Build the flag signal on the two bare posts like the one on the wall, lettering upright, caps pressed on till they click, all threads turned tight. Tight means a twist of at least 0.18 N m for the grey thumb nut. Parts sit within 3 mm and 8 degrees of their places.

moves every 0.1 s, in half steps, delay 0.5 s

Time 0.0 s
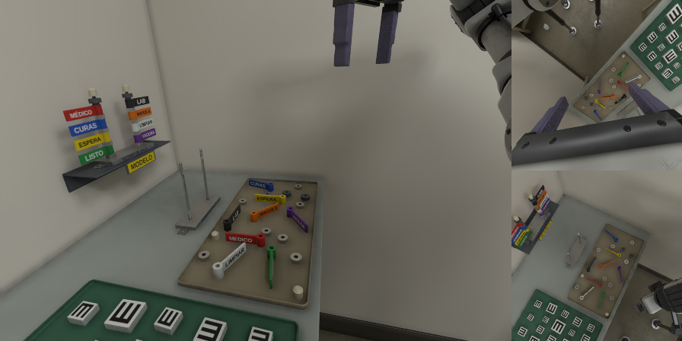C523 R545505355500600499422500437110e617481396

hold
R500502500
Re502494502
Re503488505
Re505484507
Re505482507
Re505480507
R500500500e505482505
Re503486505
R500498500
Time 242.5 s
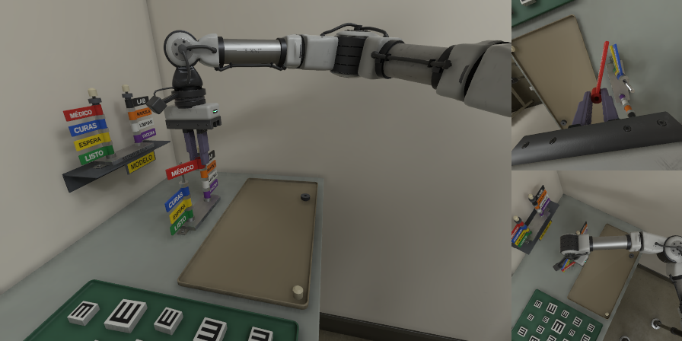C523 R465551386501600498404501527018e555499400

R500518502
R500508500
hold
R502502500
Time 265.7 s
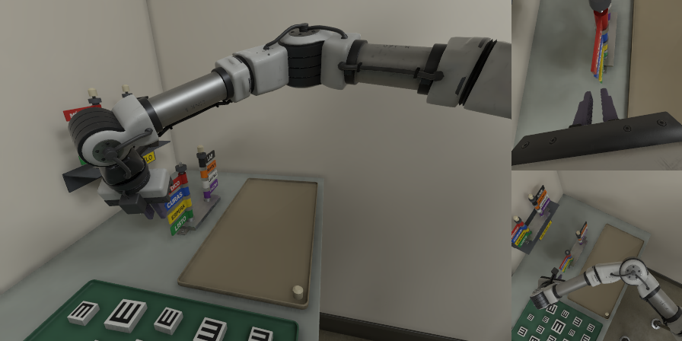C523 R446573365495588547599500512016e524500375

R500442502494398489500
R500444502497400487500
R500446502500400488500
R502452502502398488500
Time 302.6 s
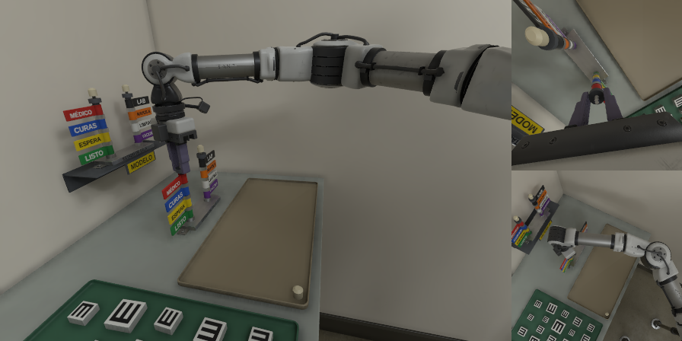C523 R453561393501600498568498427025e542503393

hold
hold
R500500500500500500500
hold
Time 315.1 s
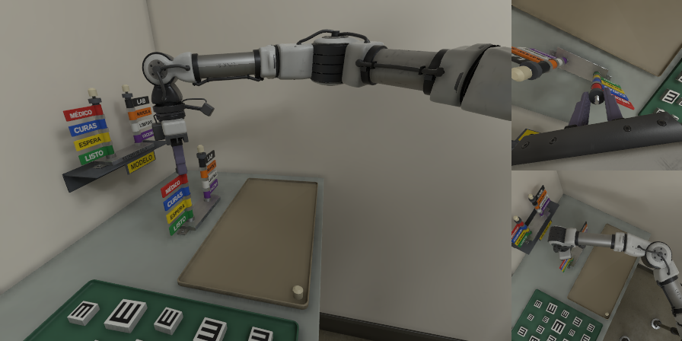C523 R454561393501600499537498407031e543502393

R502500500500436500500
R500500500498406498500
R500500500498396498500
R500502500498394500500
R502500502500394500500
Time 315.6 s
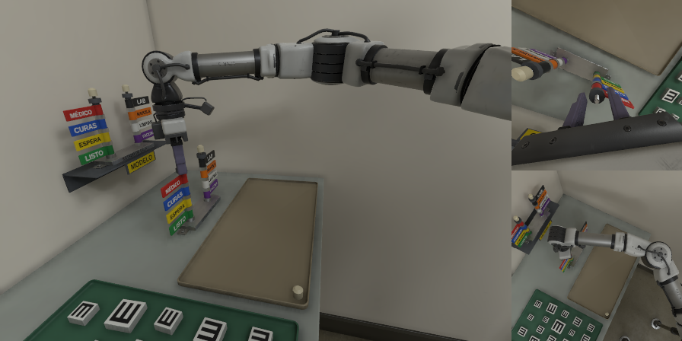C523 R454560393501600499537498407038e542502393

R500500502500396498500
R500500500500396498500
R498500498498418500462
R500500500500460500500
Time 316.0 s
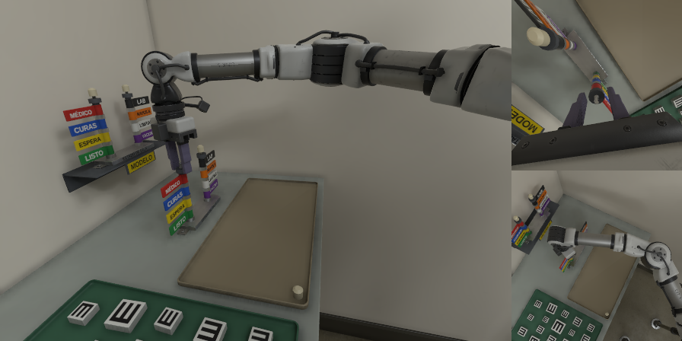C523 R454560393502600499583498444038e542503393

R500500500500490500500
hold
hold
hold
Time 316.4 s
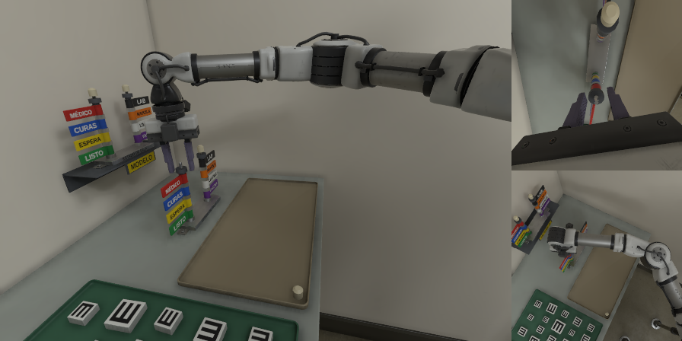C523 R454560393502600501598498519038e542503393

R502500500500522500500
R502500500500562500500
R502500500500568500500
R502500500500542500500
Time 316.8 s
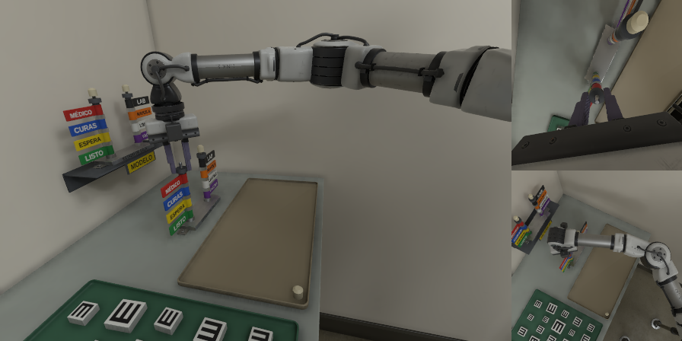C523 R453560393501600501593499537025e542504393

hold
hold
R502498502502504498512
hold
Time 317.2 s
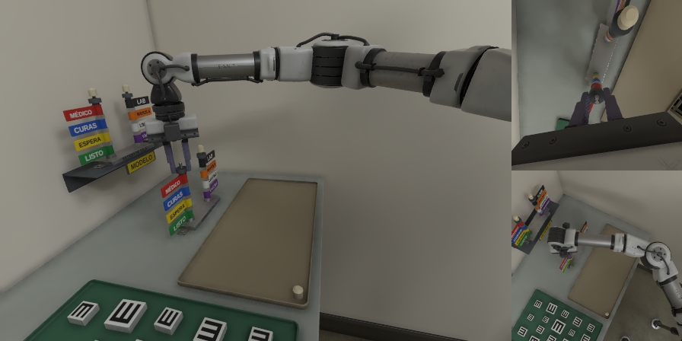C523 R453560393501600500598499519025e542503393

hold
hold
hold
R500500500
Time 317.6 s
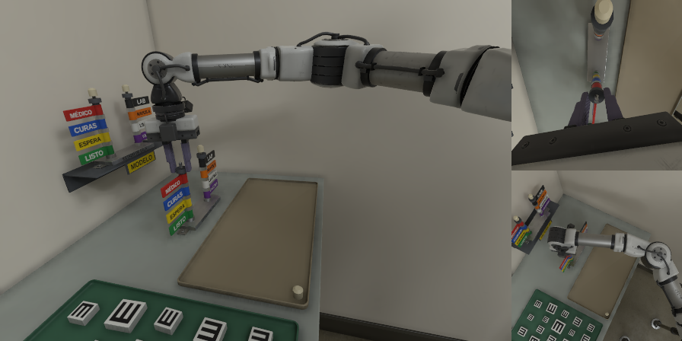C523 R453560393501600500600499502026e542503393

hold
hold
hold
hold
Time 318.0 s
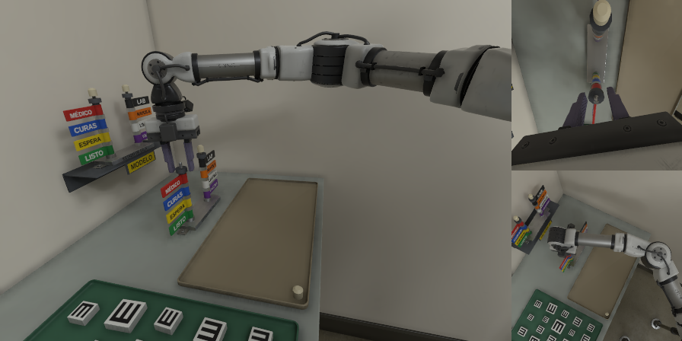C523 R454560393501600500600499501038e542503393

R500502500
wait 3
R499488485500500502500
R500476469499500504500
R509464445e513488507
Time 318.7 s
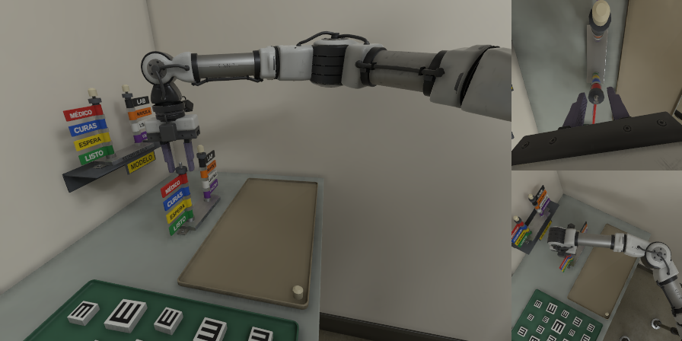C523 R454560393501600501600499501038e542503393

R524464425500500502490e516484510
R548486416500498500500
R573514415
R588534418498498500500
R596542422496496499500
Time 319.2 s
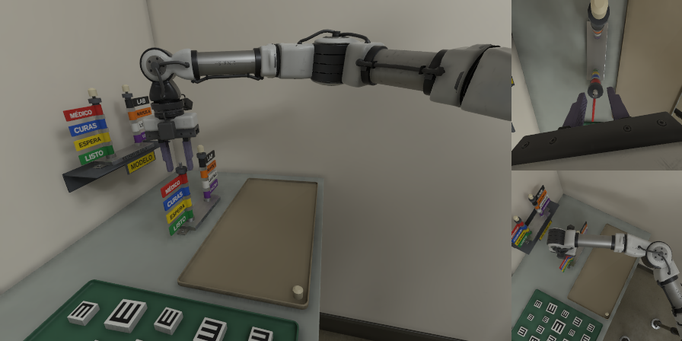C523 R454558390500600500600500501038e543502393

R596546422
R596546422498496500500
R596548422
R596548422496498497500e530520514
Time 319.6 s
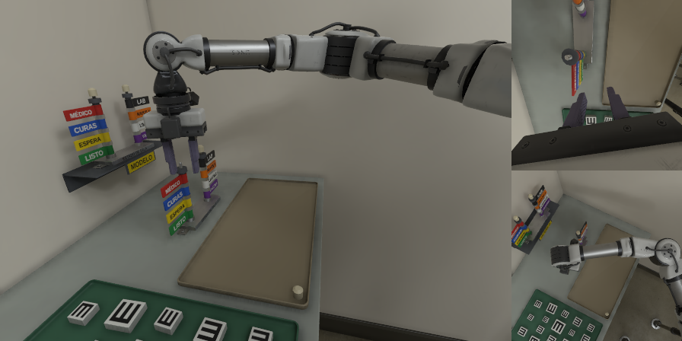C523 R464555373499600501600501502038e550499397

R596546422496496497500e520526510
R595546424
R588550428498498500500
R574552438498498500500
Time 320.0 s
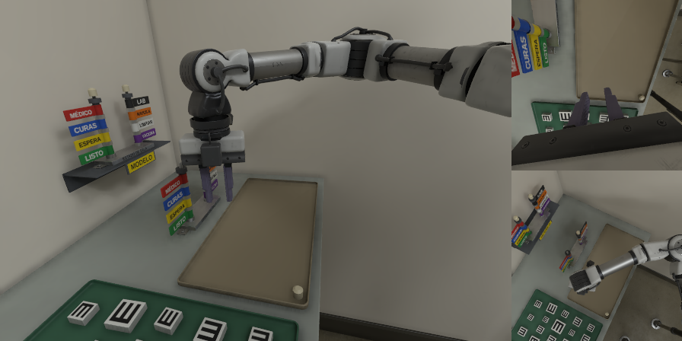C523 R484564356499600500600501504028e561501403

R547548461
R520542484
R505530497
R500518500
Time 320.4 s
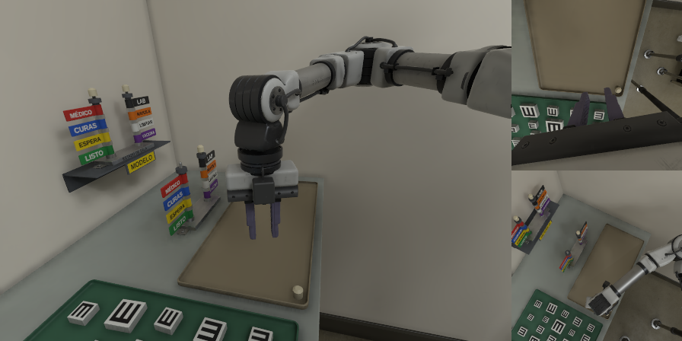C523 R505574339500600499600500506028e566505406

hold
hold
hold
R500514500
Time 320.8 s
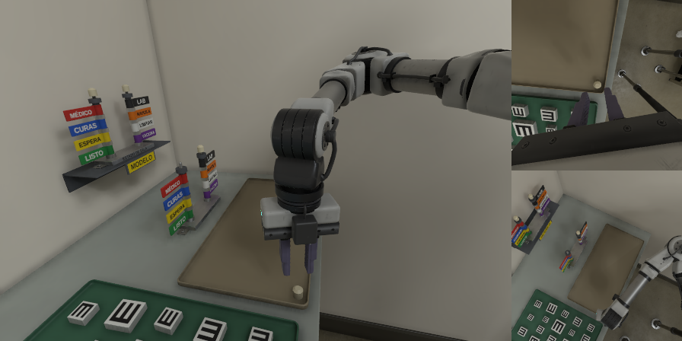C523 R516584330500600498600500507028e564510406

R500530500
R500536500
R500532502
R500522500500498500500
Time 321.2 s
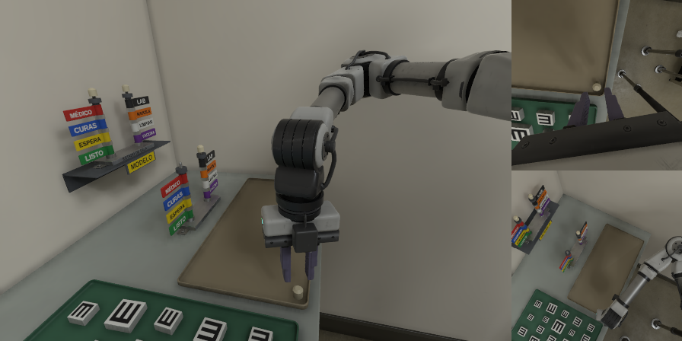C523 R516586330500600498600500507028e564511406

R500514500
hold
R500502500
hold
